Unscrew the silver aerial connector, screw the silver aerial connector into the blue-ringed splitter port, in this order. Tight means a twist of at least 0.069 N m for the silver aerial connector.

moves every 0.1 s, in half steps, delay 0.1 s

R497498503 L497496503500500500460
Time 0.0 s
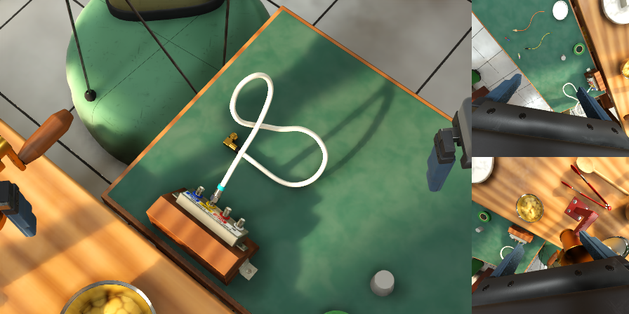C566 R426678310500600500400500491110e323677358 L554677322500600500400500491110e614676419

L479502507500504500460e494492493
R498496501 L455514512502512499460e490476492
L430526516504518499460e486460493
L412534521506522498463e479448489
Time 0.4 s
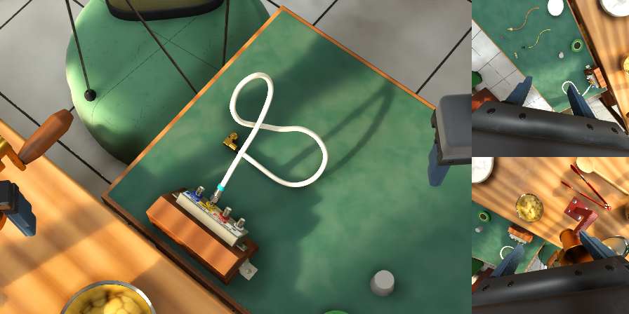C566 R426678310500600500400500491110e323676358 L545681324500600502400500499049e613670420

R497498503 L403540523506524498500e473446484
L401542524506526498500e472468472
L405544525506526498500e470496456
L407548524506526498500e468508448
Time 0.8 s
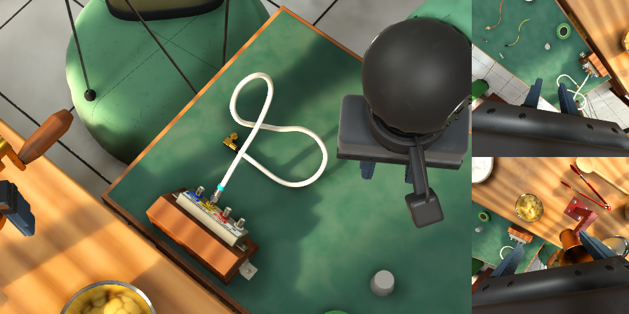C566 R426678310500600500400500491110e323676358 L525690330503600506402502518032e608663416

L407550522506526498500e465512445
L405550523506526498500e463512444
L407554524506526498500e460514442
L410558526506526498500e460518442
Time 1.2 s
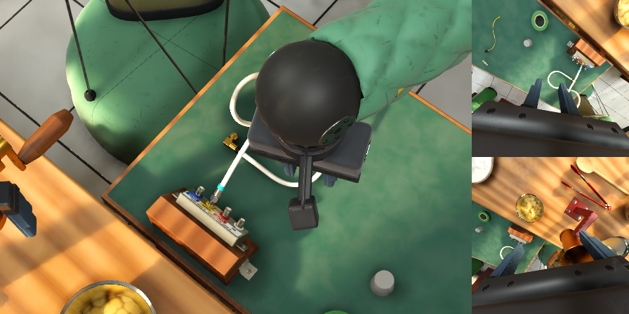C566 R426678310500600500400500491110e323676358 L506702334506599509407502536032e601664406

R499498502 L413564525506526500500e458524441
R501498502 L419568523506526500500e456526441
L425572522506526498500
L431576520506524498500
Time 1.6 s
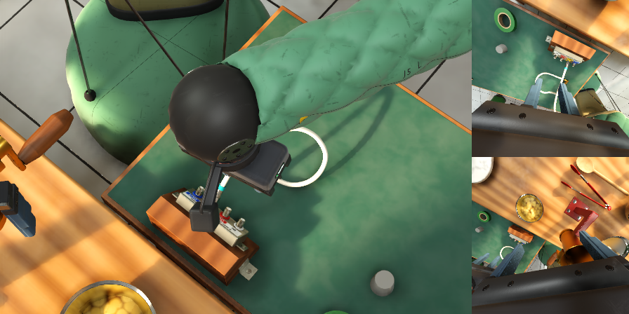C566 R426678310500600500400500491110e323676358 L488717339509599512416501554032e592668395

L442584521504522499500
L453592518502518499500e469544459
L471586516502512499500e480544470
L487568512e487536481
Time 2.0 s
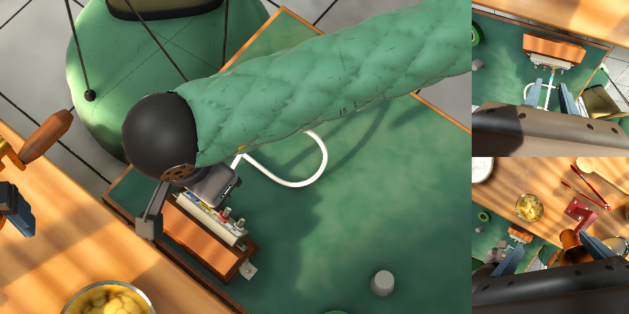C566 R426678310500600500400500491110e323676358 L479734342512598513423501564032e587674389

L495538505
L499514504
hold
hold
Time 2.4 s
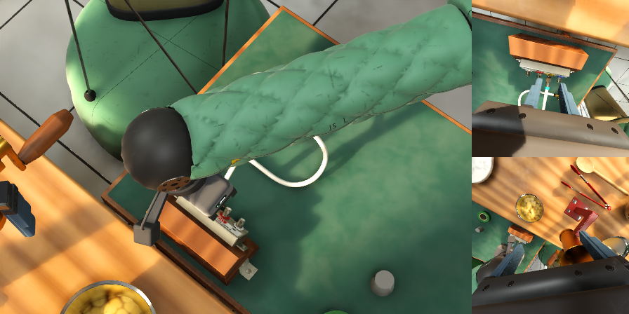C566 R426678310500600500400500491110e323676358 L478742343512598514424500565032e586678387

hold
L498498501
hold
L499496502
hold
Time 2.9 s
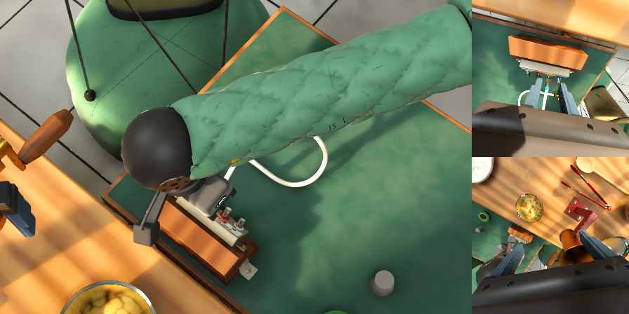C566 R426678310500600500400500491110e323677358 L478742343512598514424500565032e586678387

hold
hold
L503502510488516487485
L506510517478530473500
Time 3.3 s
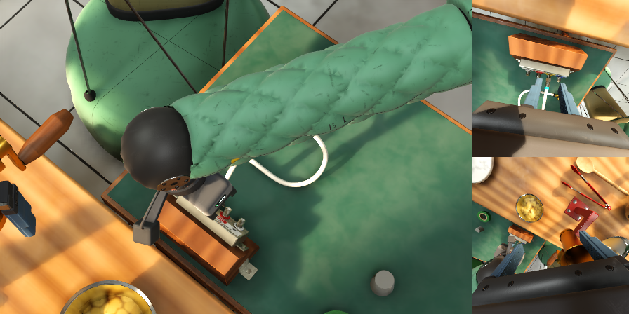C566 R426678310500600500400500491110e323677358 L478742343513598513425502566032e586678387

L507510519473534468500
L510510516473536466500
L511510510473536466500
L510510506473536468500e464468482
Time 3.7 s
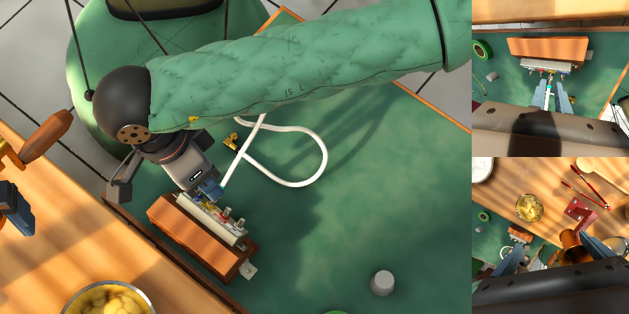C566 R426678310500600500400500491110e323676358 L480745347536592487448532579017e581672384

L509508502473536468500e455440487
L508508500473536466500e449434486
L506506498473536466500e452456483
L505504495475534469500
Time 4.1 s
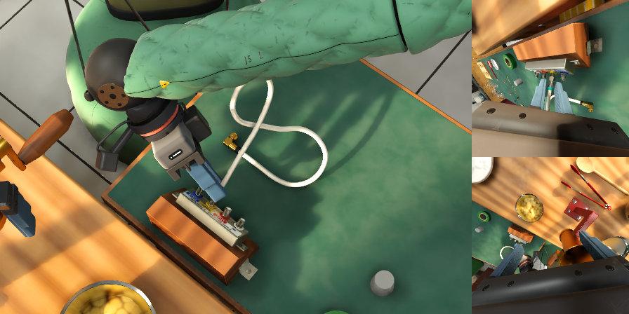C566 R426678310500600500400500491110e323677358 L482747346550576457481557580017e572660382

L502506493485522481500
L501506496
L501502498
hold
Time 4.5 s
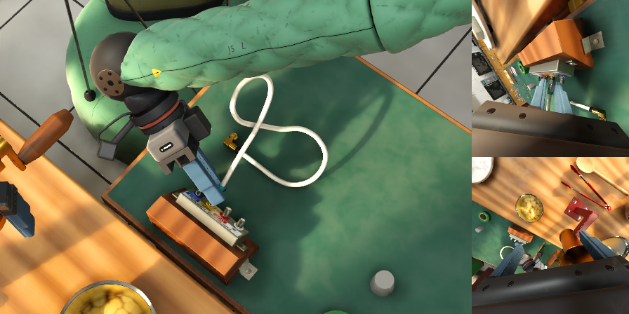C566 R426678310500600500400500491110e323676358 L482749345551565444499566575017e567657380

L501498502
hold
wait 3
L503496503
hold
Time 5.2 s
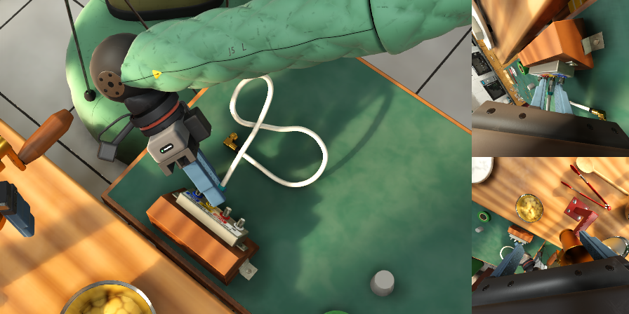C566 R426678310500600500400500491110e323676358 L482749345551565444498566575017e567657380

hold
hold
L501498502500500500482
hold
hold
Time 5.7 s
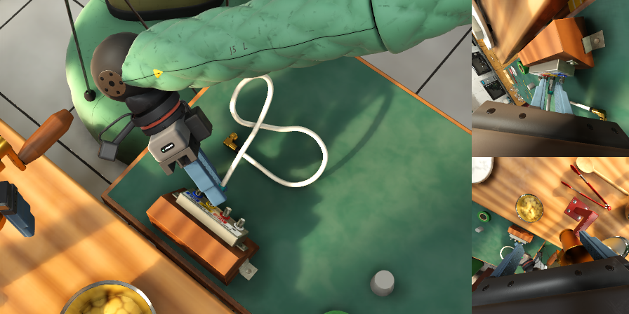C566 R426678310500600500400500491110e323676358 L482749345551565444498566575017e567657380

hold
hold
hold
L501498502510484514500
L501500504533454541500e550544516
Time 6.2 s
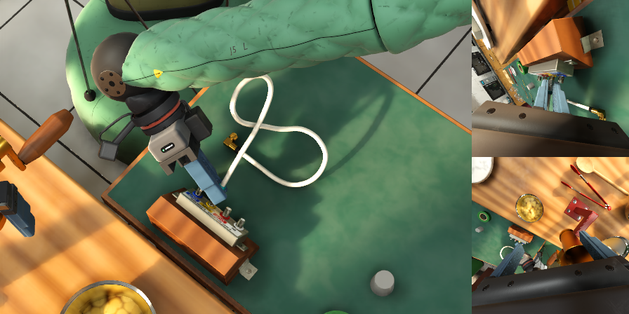C566 R426678310500600500400500491110e323676358 L482749345551566444498565576010e567657380

L500502506549434560500
L498502507550428565500
L496502507550426565500
L496500507552424565500e575588541
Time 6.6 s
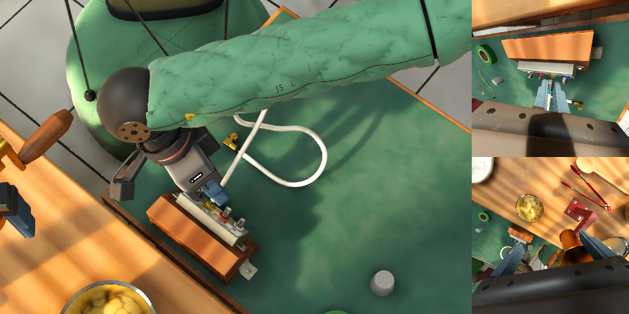C566 R426678310500600500400500491110e323676358 L482750346535593489446529579010e581669385

L494500508552426563500
L491498506552426565500
L491498506552426565500e567600559
L491496504553428563500e568596569
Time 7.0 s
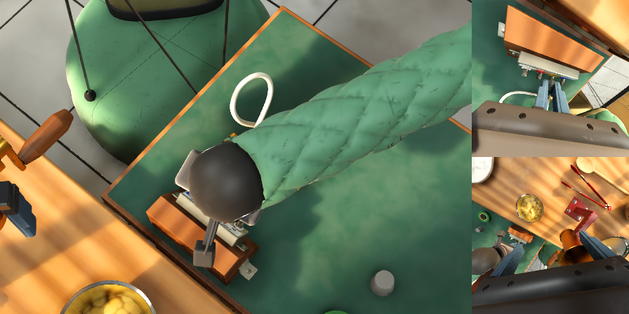C566 R426678310500600500400500491110e323676358 L481750347479592534413467537010e598688396

L493496504542442549500e548580556
L495496503521470524500e522540527
hold
L494498502
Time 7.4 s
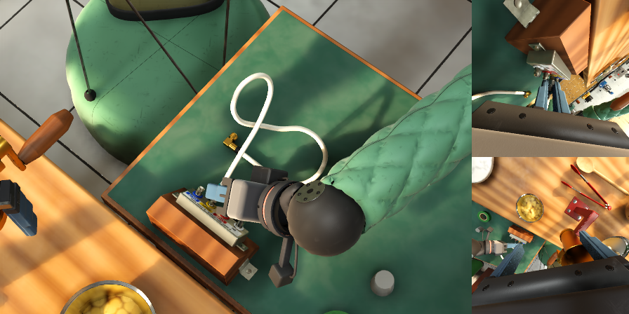C566 R426678310500600500400500491110e322676358 L480749347436565540426434489010e609702409

R499498502
L501498502
hold
R499498502
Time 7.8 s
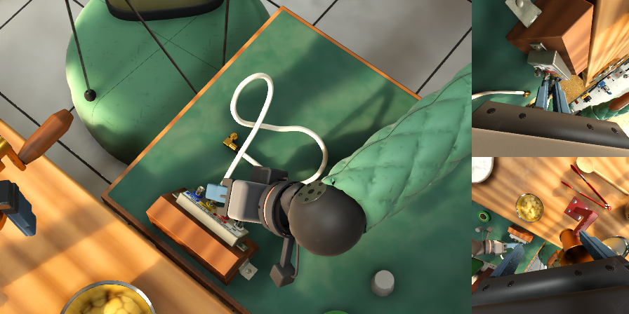C566 R426678310500600500400500491110e323676358 L480749347436565540425434489010e609702409

R501498502
L499498502500500500500
hold
hold
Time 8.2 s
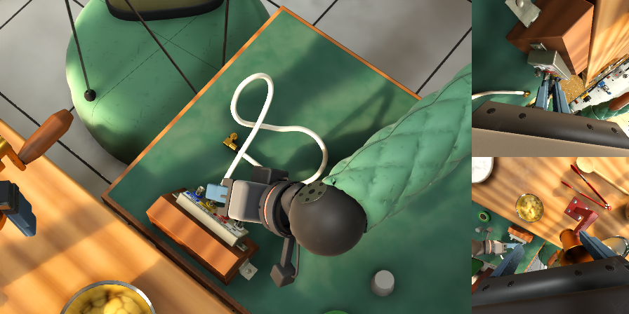C566 R426678310500600500400500491110e323677358 L480749347436565540426434488010e610702409

hold
L499498502496508493510
L499500502488518485508
L499502504473538466500
L501504504457560447500e435426426
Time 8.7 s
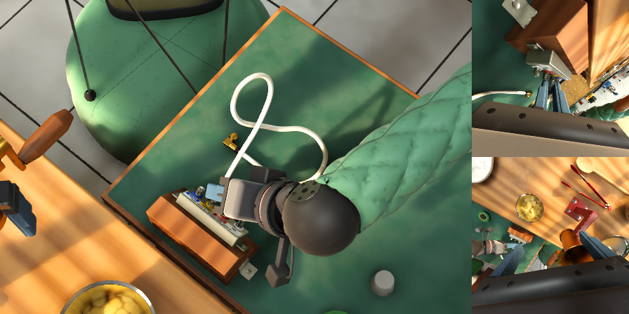C566 R426678310500600500400500491110e323677358 L480749347442570541422438496013e608700407

L502500499448570437500
L503496497446570436500
R499496502 L505494497446572434500
L505494497446572434500e415416442
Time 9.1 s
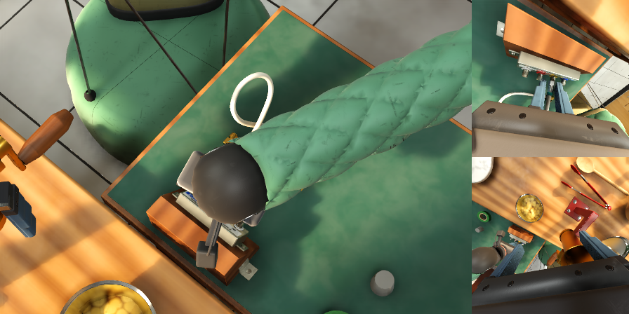C566 R426678310500600500400500491110e323677358 L481751347494596527416480550018e595683393

L505494497446572434500
L503492495446572434500
L502492493446572434500e413434459
L499492496451566438500e416440464
